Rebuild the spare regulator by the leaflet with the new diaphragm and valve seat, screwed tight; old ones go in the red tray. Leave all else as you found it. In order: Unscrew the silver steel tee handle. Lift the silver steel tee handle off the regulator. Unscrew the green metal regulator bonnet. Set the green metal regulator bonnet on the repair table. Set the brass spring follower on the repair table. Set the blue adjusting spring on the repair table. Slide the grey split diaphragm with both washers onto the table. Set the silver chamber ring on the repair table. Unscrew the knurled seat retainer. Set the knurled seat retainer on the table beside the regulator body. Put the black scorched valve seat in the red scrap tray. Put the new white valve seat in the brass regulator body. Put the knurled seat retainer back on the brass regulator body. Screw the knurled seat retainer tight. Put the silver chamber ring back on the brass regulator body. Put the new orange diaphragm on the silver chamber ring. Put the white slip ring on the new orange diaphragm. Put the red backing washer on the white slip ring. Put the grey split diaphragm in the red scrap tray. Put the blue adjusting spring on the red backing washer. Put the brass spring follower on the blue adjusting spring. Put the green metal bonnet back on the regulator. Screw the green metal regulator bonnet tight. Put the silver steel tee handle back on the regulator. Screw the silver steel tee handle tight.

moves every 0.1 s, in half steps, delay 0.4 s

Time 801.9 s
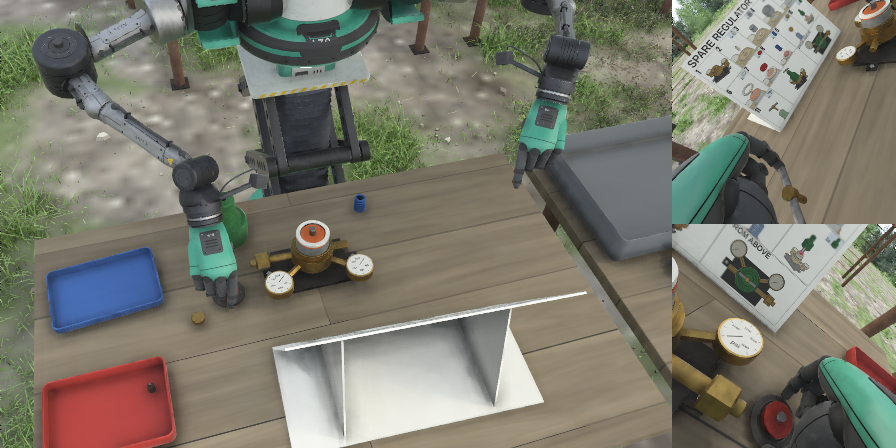C550 R461741412500600500528500404034t515512625i515579625m506543574r490540566l478539560e388678488 L597710464500600500531500595043t515492625i515415625m506455563r490457556l478458551e622677568

Rt500505500i500495500
Rt500505500i499500500
Rt500505500i500501500
Rt500504499i500495499m500500499r500500499
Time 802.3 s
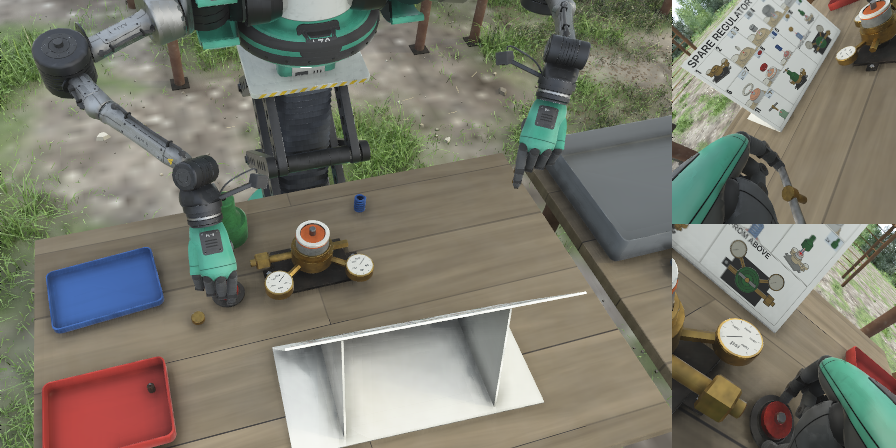C550 R461741412500600500528500404025t515518625i515572626m506543574r490540566l479539560e388678487 L597710464500600500531500595043t515492625i515415625m506455563r490457556l478458551e622677567

Rt500506499i501489498m500500497r500500497l500500498
hold
Rt500507498m500500497r500500497l500500497
Rm500500497r500500497
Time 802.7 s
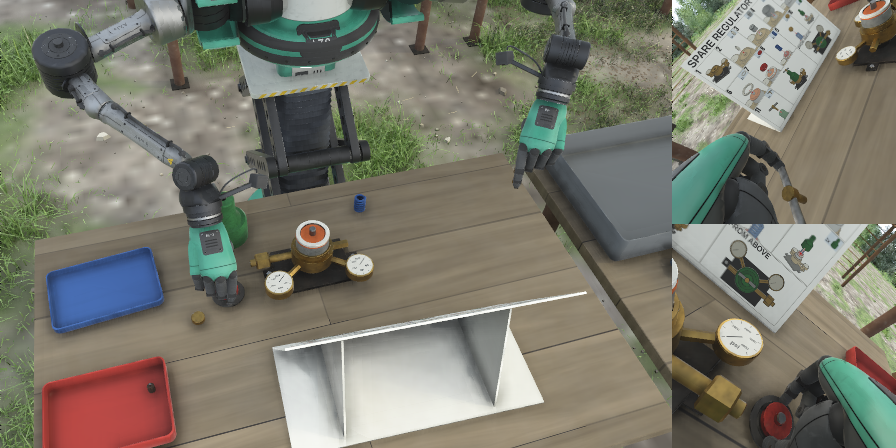C550 R461741412500600500528500404021t515522625i515572626m506543574r490540566l479539560e388678488 L597710464500600500531500595043t515492625i515415625m506455563r490457556l478458551e622677567

Rm500500497r500500497l501501498
Rt500508499m500500497r500500497l501501498
hold
R500490500m500500497r500501498l500500498
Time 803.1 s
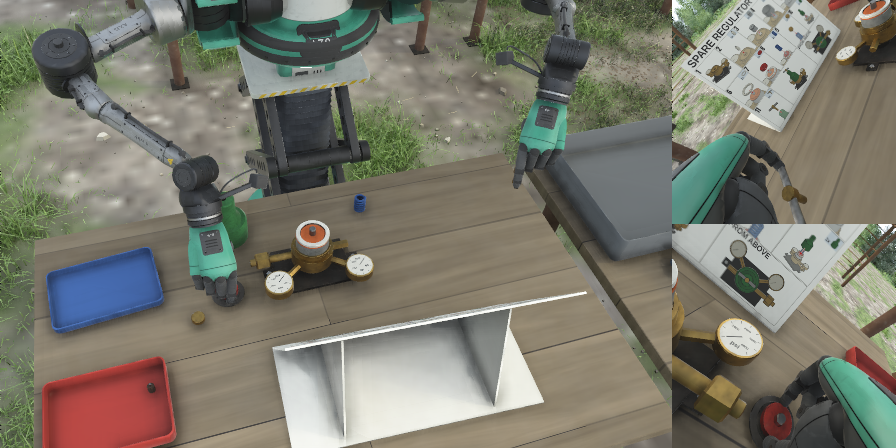C550 R461741412500600500528500404020t515521624i515569625m506543570r490540562l479539556e388678487 L597711464500600500531500595043t515492625i515415625m506455563r490457556l478458551e622677567

R500474500
R500448500
R500422500m500501499r500501499l500501499
R506402503
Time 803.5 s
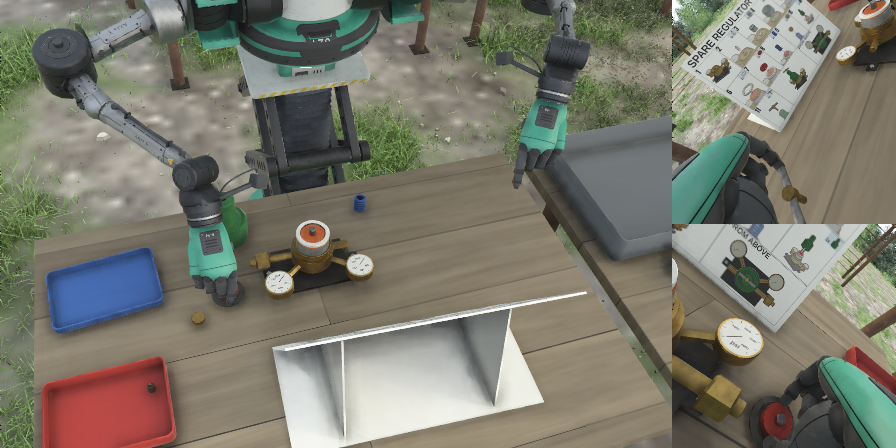C550 R461741412500600500528500404020t515521624i515569625m506544567r490540559l479540554e387677488 L597711464500600500531500595043t515492625i515415625m506455563r490457556l478458551e622677567

R517394509e503470496
R540404518
R570432530
R593464542
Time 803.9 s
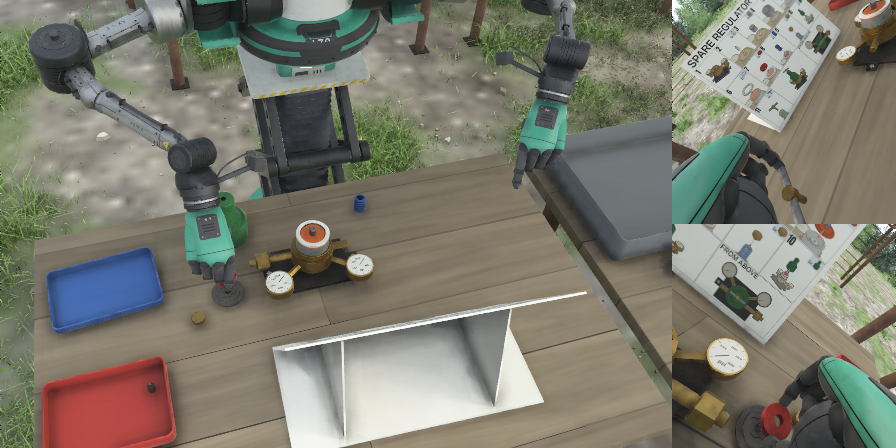C550 R461725412500600500528500404021t515521624i515569625m506544565r490542558l478541553e387674488 L597710464500600500531500595043t515492625i515415625m506455563r490457556l478458551e622677567

R605484545
R603496545e562492450
R599500545e563488455
R580504536
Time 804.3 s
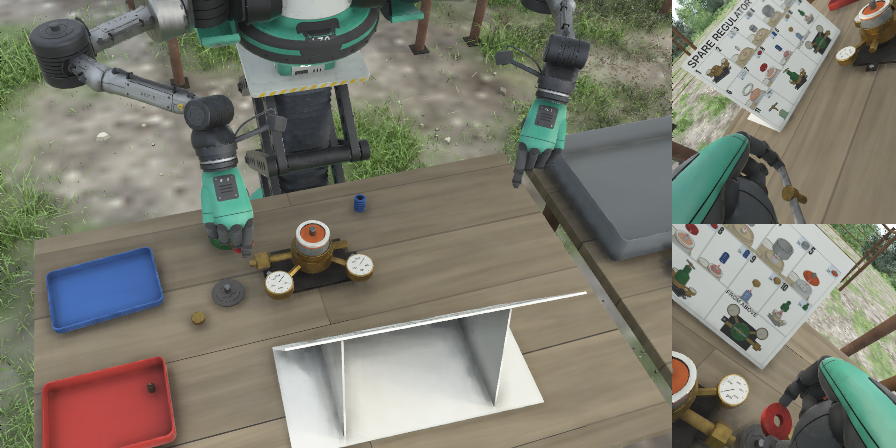C550 R475710419500600500528500404021t515521624i515569625m506544565r490542558l478541553e393670482 L597711464500600500531500595043t515492625i515415625m506455563r490457556l478458551e621677568

R549514523
R522520513
R507512505
hold
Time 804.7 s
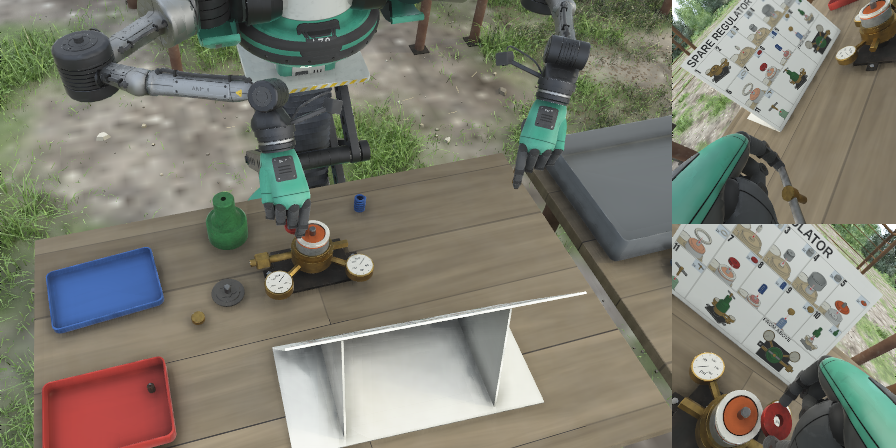C550 R496710427500600500528500404021t515521624i515569625m506544565r490542558l478541553e406668473 L597710464500600500531500595043t515492625i515415625m506455563r490457556l478458551e621677568

hold
hold
R500500498
R501502496
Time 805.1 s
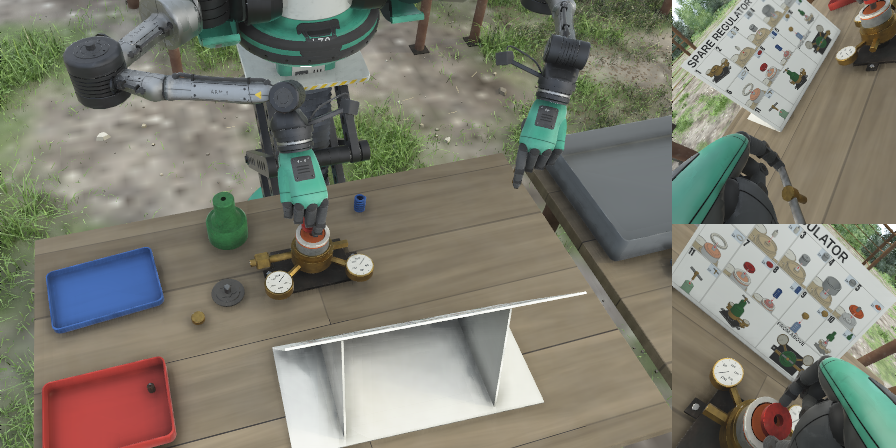C550 R499713429500600500528500404021t515521624i515569625m506544565r490542558l478541553e408669471 L597710464500600500531500595043t515492625i515415625m506455563r490457556l478458551e621677568

R503506496
R502508498
R500510500
R500510500
R500510500
R500510500
